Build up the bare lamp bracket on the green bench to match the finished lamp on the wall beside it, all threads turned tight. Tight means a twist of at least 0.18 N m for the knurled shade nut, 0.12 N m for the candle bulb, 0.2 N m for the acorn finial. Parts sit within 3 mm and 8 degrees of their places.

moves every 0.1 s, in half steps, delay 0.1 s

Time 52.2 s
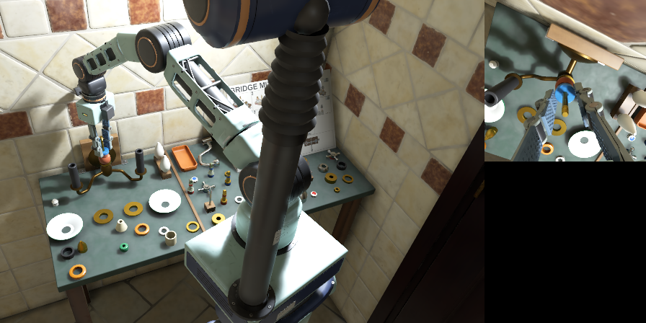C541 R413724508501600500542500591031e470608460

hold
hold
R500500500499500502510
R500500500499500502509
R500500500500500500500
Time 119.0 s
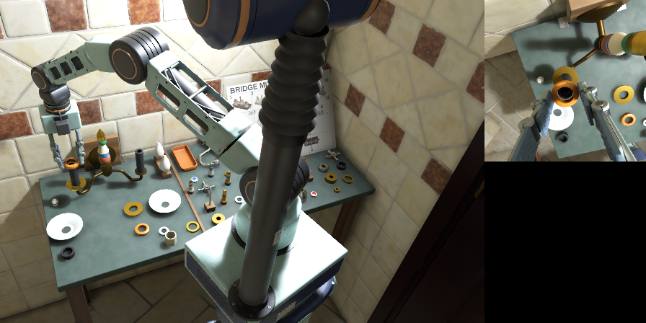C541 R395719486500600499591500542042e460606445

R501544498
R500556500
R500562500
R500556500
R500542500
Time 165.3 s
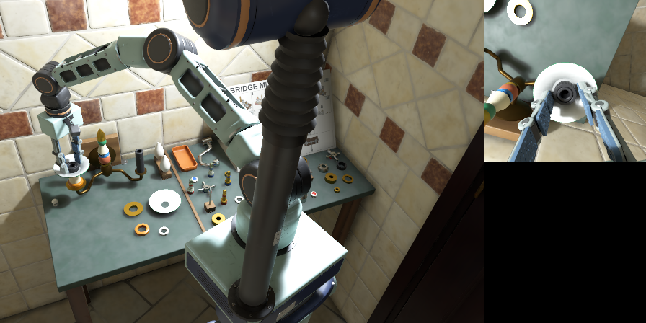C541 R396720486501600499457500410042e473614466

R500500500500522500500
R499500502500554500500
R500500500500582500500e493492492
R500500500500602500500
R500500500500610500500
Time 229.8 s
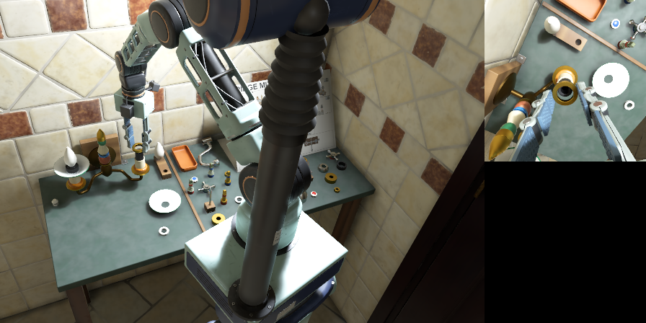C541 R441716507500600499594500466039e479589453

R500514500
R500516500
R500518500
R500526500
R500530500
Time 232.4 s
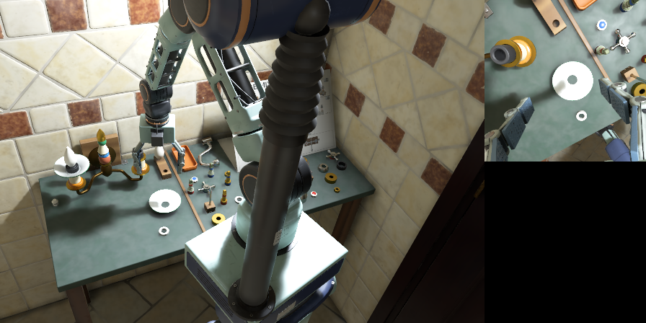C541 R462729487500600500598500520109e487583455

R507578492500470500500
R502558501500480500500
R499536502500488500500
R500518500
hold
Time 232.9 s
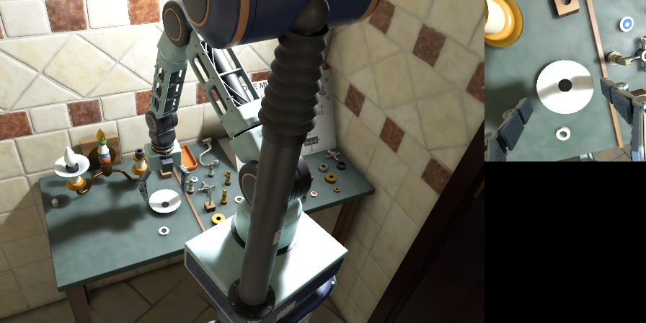C541 R463746485501600499591500540109e484593462

hold
hold
R500510500
R500520500
R500528500
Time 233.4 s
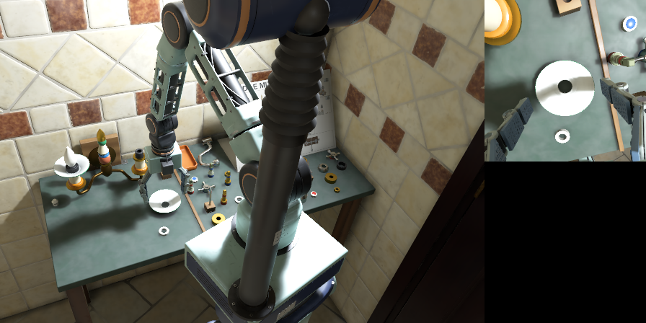C541 R463748485501600499592500540109e483595462

R499530502
R500528500
R500520500
hold
R500502500
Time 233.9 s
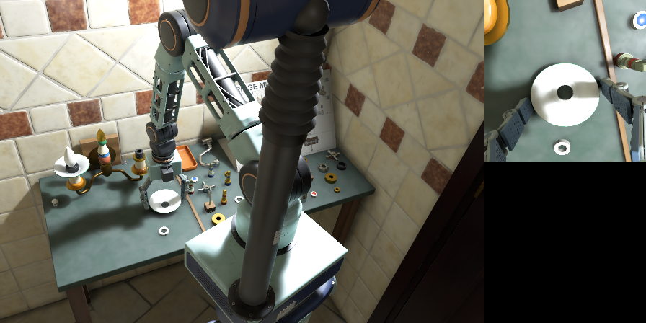C541 R463754485501600499592500540109e481600465

R500500500500500500485
hold
R500502500
hold
hold
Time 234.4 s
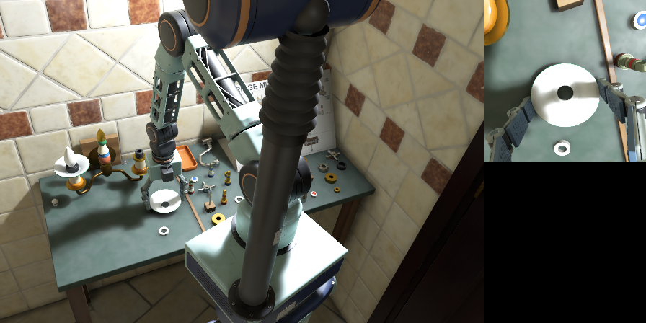C541 R463754485500600499592500540099e481600465

hold
R500484500
R500464500
R498432499
R498410499
R494390506e545422461
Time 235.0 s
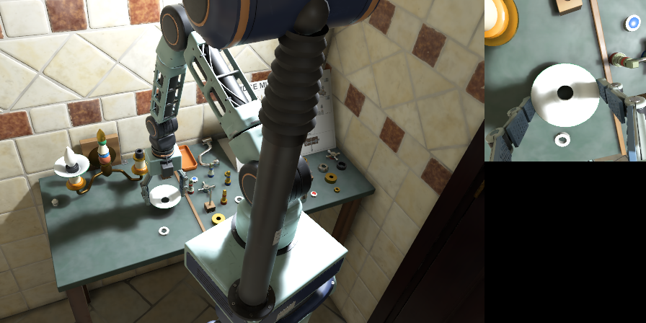C541 R463743485500600500592500540099e485589459

R488386514
R468396535
R446418554498498499500
R434440568
R429460572500498500500
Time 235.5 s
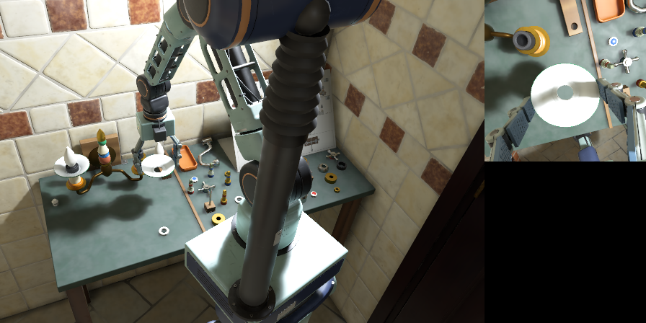C541 R455717494501600499591500541099e491579453

R436480563
R449494549502498501500
R468508532
R483516518
R493514508
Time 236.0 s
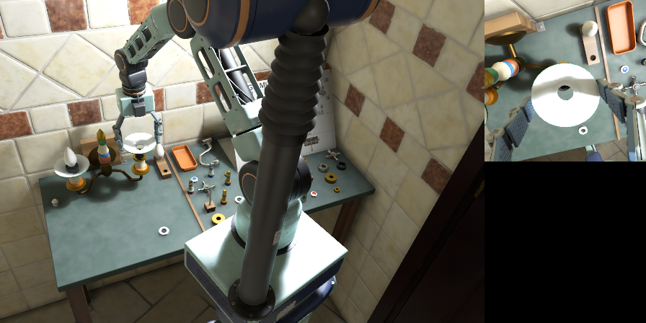C541 R441714507501600499591499542099e486588458

hold
hold
hold
R500508500
R500516500
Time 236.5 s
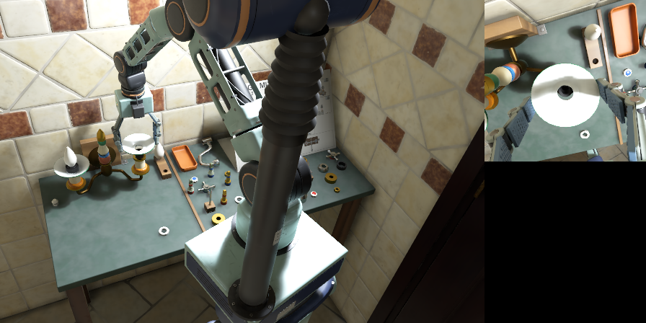C541 R441716508501600500591500542099e486588459

R500524500
R500526500
R500524500
R500520500
R500512500
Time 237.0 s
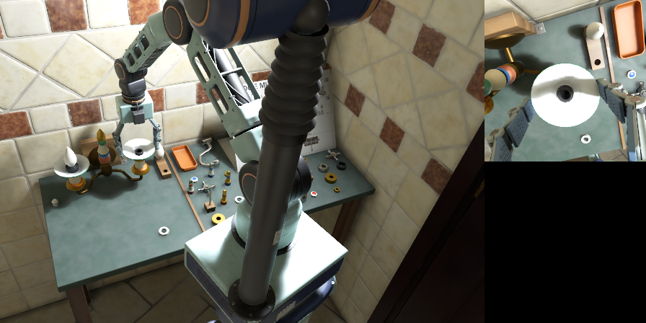C541 R441722507501600499591500542099e484592461

hold
hold
R500500500499500502510
R500500500499500502509
R500500500500500500500
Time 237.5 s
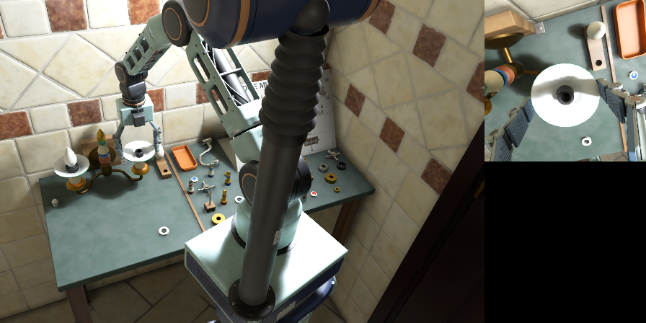C541 R441723508500600499591500542104e484592461

hold
R500496500
R503480499
R506464501
R523456504
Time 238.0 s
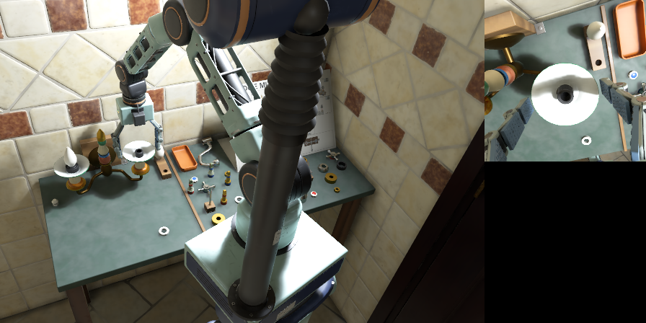C541 R441720508500600499591500542108e485590460

R550458510500500500460
R584470518500500500460
R612484525500500500460
R627496529498500499460
R631500529498500499462
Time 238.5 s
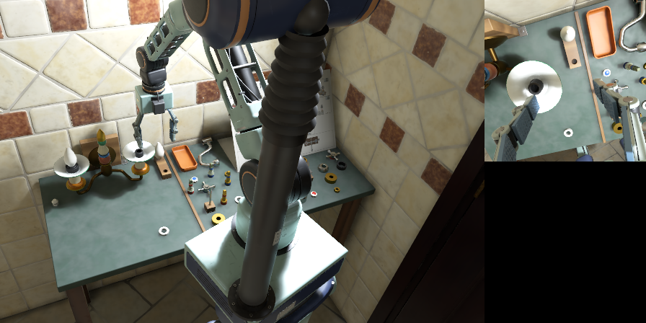C541 R461712512500600500591500542076e500581460

R629504528
R632504527
R630504526
R630502526
R629502528
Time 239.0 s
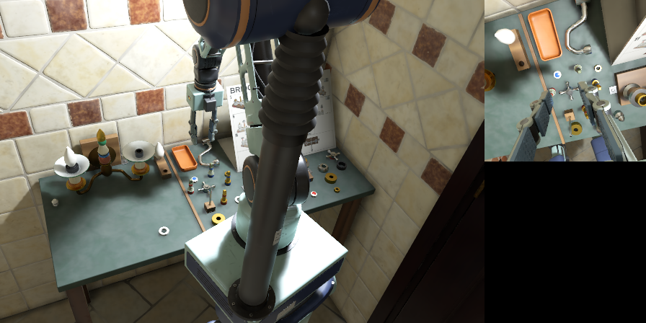C541 R497713519499600499591501542045e518578464

R631504529
R629504528
R632504527
R629502528
R629504528
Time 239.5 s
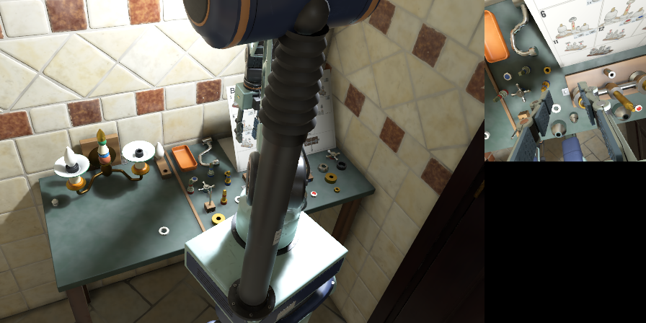C541 R532714527499600499591501542045e536580467

R632504527
R630504526
R632502527
R631504529
R631504529
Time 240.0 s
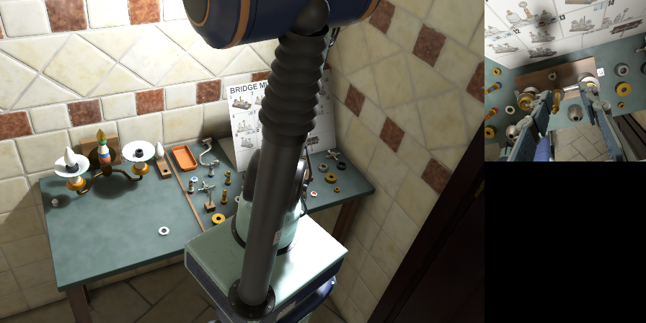C541 R567715535499600499591501542045e554588470

R631504529
R629504528
R628508527
R620524525
R604544523
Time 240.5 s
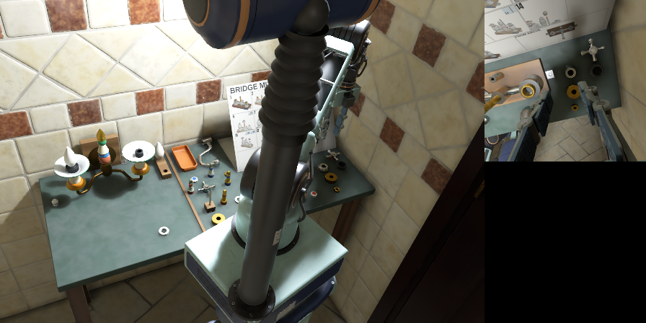C541 R602716542499600499591502542045e571606474

R573570517
R542588510
R518588505
R504578505
R499558502
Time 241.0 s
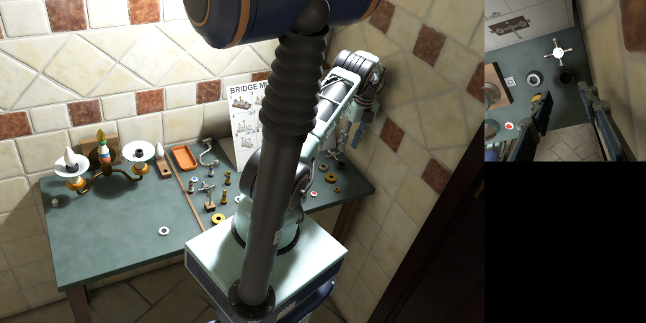C541 R616736545499600499591502542045e578628478

R497540501
R499518502
R499506502
hold
R500500500
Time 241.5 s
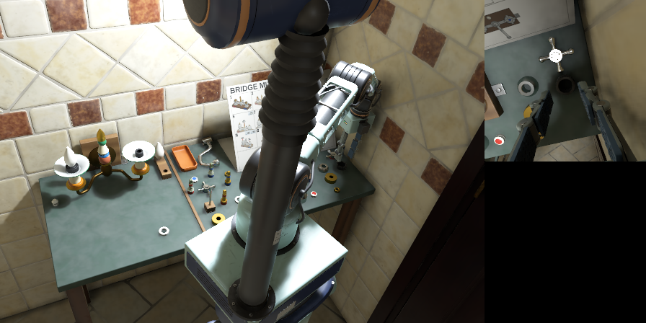C541 R616743545499600499591501542045e578632478

R500502500
R500510500
R500522500
R499532502
R500536500
R502528501
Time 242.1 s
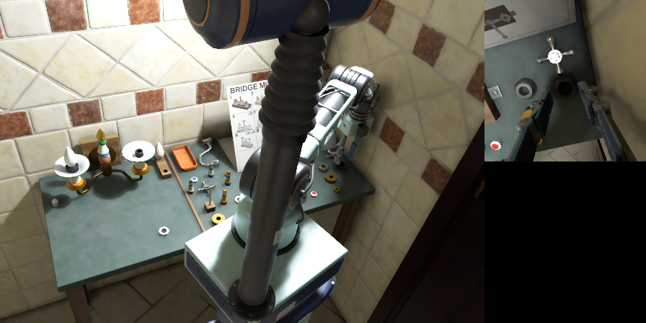C541 R616749545499600499591501542045e578637479

R502520501502502501485
R500510500
R498506499501500498500
hold
hold
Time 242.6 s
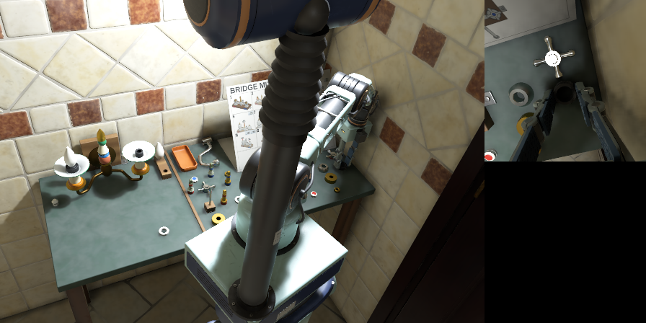C541 R616752545500600500591500542035e578639479

hold
hold
hold
R502484501
R500462500
R500430500
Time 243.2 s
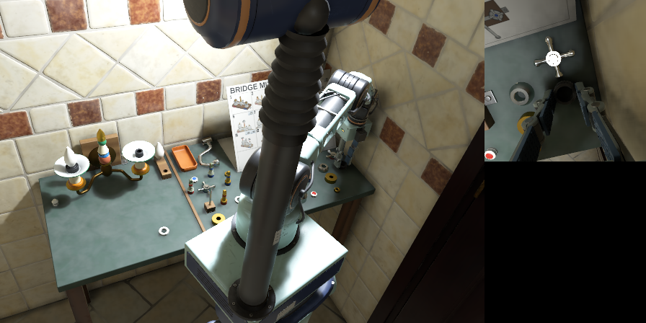C541 R616749545500600500591500542035e578635479

R500408500499500502500
R498392499
R489390496
R466402492498494499500
R440422489498482499500e475412479
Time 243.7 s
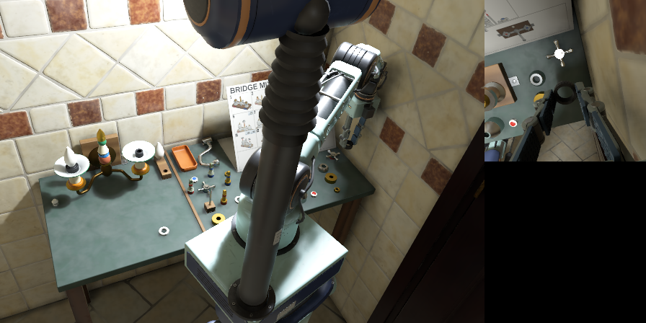C541 R613722545500600500590500543035e575613475

R411450482497458501500e472418477
R394472476499438502500
R379486474499428502500
R374492474499424502500
R374496474499422502500
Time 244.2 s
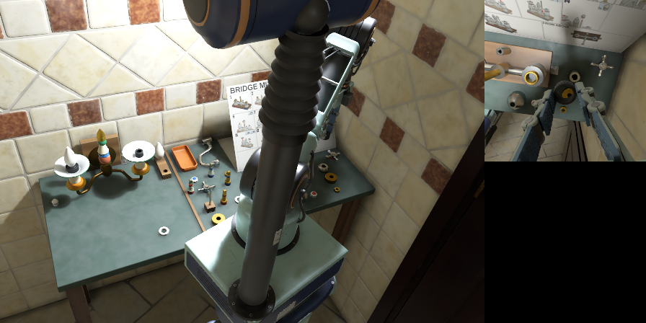C541 R584714538500600500554500584035e566593469

R376496475500422500500
R374496474500422500500
R377496473497424501500
R377496473497424501500
R376496475499424502500
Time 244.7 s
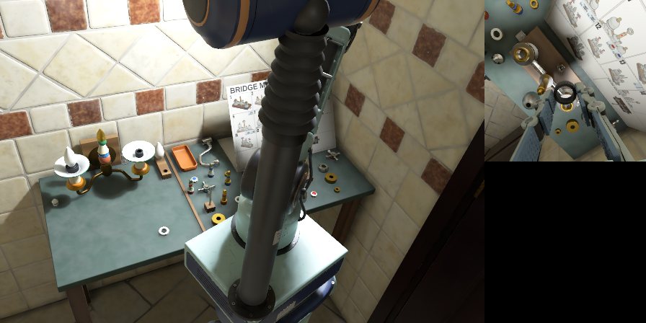C541 R551713531500600499483501599035e556584466

R377494473499424502500
R375494472499422502500
R376496475500424500500
R374496474500424500500
R375496472499424502500
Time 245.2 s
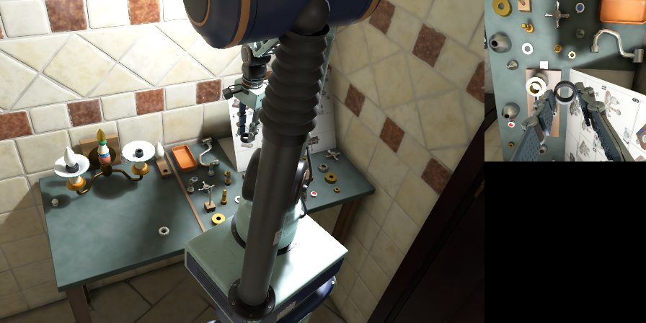C541 R517711524501600499422501562035e545581467

R377496473499424502500
R379496474499426502500
R379496474499426502500
R377496473501424503500
R376496475501424503500
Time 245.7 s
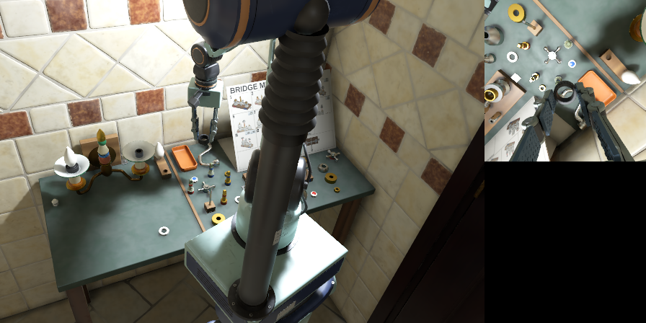C541 R484710517500600499400500495035e534584471

R376496475502424501500
R379496474500424500500
R381498474500428500500e447542525
R391502477501436503500
R409508482501452503500
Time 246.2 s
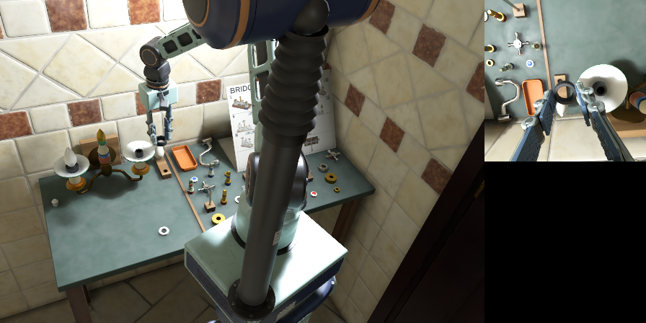C541 R452710510500600499425500433035e520594477

R430512485501472503500
R457518491
R478520494500498500500
R492514498500500500500
hold
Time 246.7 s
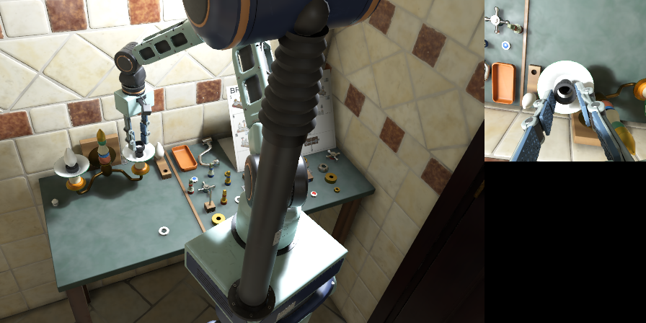C541 R441714507500600499435500424035e512600479

hold
hold
hold
R500502500
R499506502
R499510502
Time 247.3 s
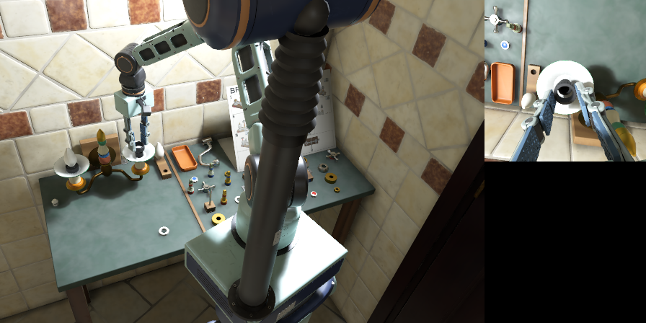C541 R441714507500600499435500424035e512600479

R500512500
R500512500
R500512500
R500512500
R500512500
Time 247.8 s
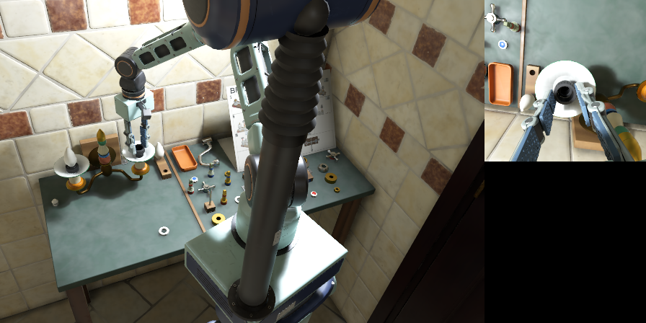C541 R441718508500600499435500424035e511602480

R500512500
R500510500
R500500500
hold
hold
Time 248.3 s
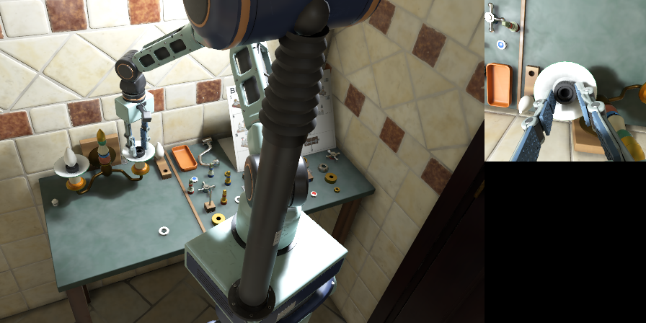C541 R441719507500600499435500424035e510602480

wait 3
R500500500500504500500
R500500500500528500500
R500500500500558500500
R500500500500588500500
R500500500500606500500
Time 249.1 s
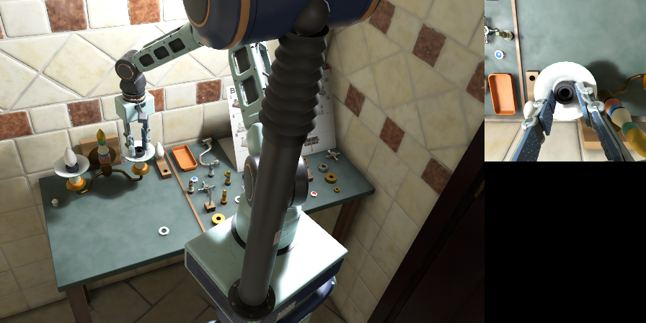C541 R441719508500600500415500447035e508600478

R500500500500614500500
R500500500500616500500
R500500500500616500500
R500500500500616500500
R500500500500616500500
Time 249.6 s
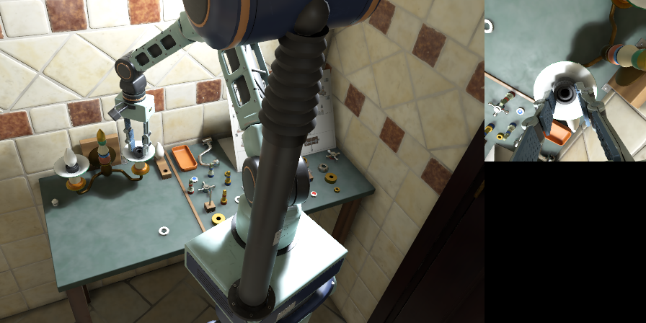C541 R441719508500600499413500549035e500594472

R500500500500614500500
R500500500500616500500
R500500500500616500500
R500500500499618497500
R500500500498616499500
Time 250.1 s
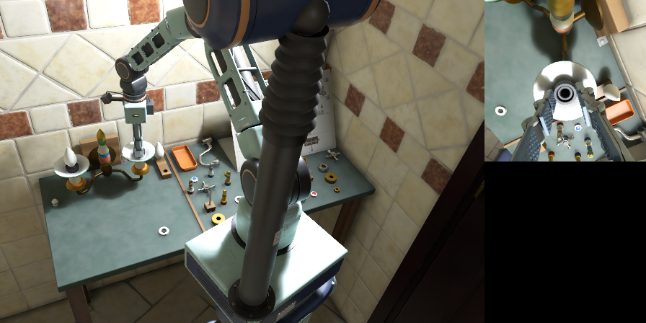C541 R441719507500600500502500600035e492591465

R500502500500616500500
R500502500500616500500
R500502500500616500500e475498479
R500502500500614500500
R500502500500616500500
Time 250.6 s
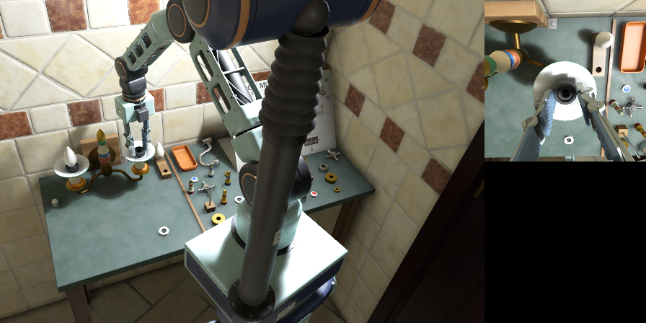C541 R441719507500600500589500545035e484590459

R500502500500616500500
R500502500500616500500
R500502500500616500500
R500502500501616498500
R500502500501616498500
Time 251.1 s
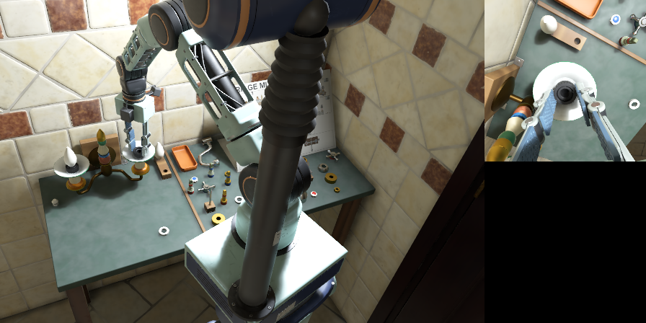C541 R441719507500600499581500442035e476591452

R500502500500616500500
R499502502500616500500
R499502502501616498500
R500502500501616498500
R502502501500616500500
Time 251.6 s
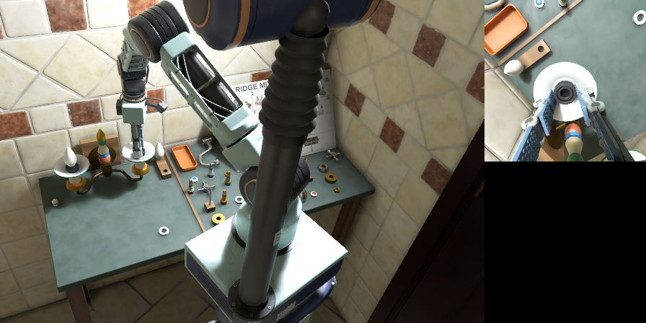C541 R441719508500600500486500401035e467594445

R502502501500612500500
R502502501500596500500
R500502500500576500500
R500502500500542500500
R500502500500514500500
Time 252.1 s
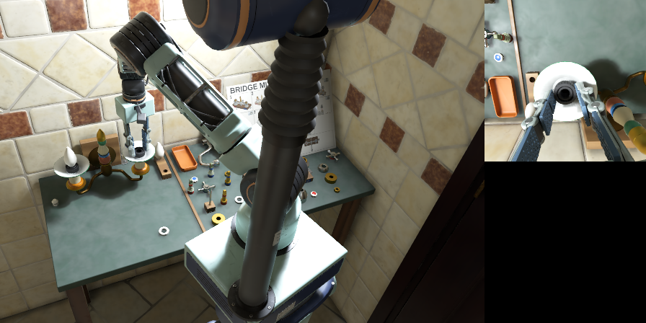C541 R441719508500600500416500446035e462597440

hold
hold
R500502500500504500510
R500502500500502500507
R500500500500474500500
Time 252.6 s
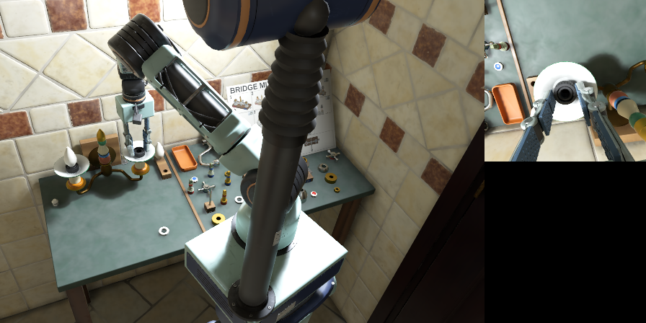C541 R441720508500600500414500449044e462598440

R500498500500442500500
R502498501500414500500
R500500500500394500500
R500500500500386500500
R500500500500384500500
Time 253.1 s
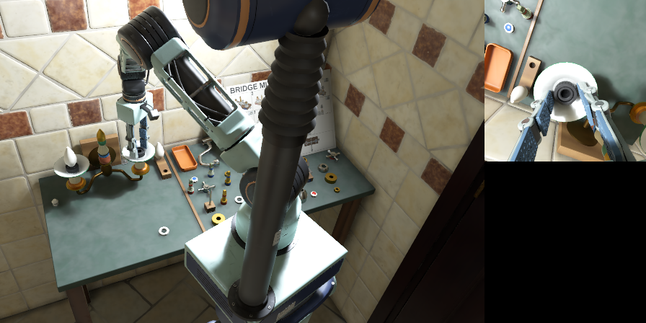C541 R441720508500600500478500403042e468594445

R500500500500384500500
R500500500500384500500
R500500500500384500500
R500500500500384500500
R500500500500384500500
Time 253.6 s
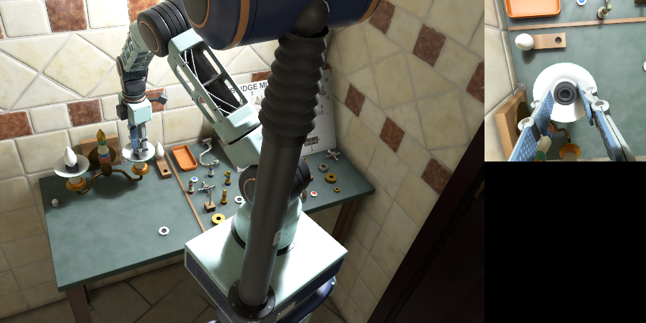C541 R441720508500600500575500434042e475591452

R500500500500384500500
R500500500500384500500
R500500500500384500500
R500500500500384500500
R500500500500384500500
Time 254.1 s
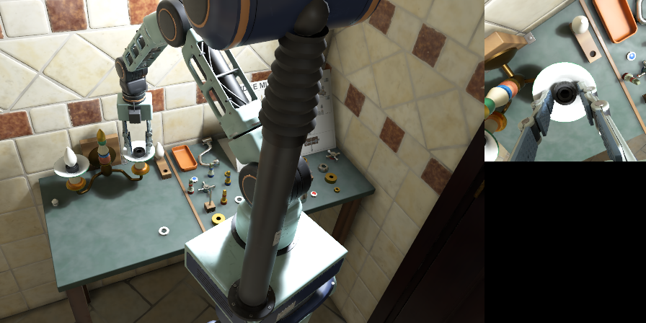C541 R441720507500600500593500537042e484590458

R500500500498384499500
R500500500498384499500
R500500500500386500500e538506531
R501500498500384500500
R500500500500384500500
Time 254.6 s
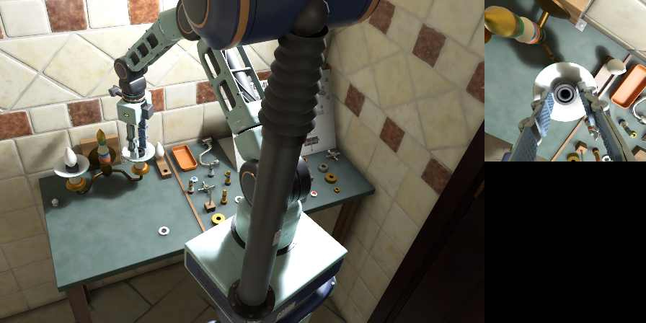C541 R441720507501600500511500599042e493592466

R499500502500384500500
R500500500500386500500
R501500498500384500500
R500500500500386500500
R500500500500384500500
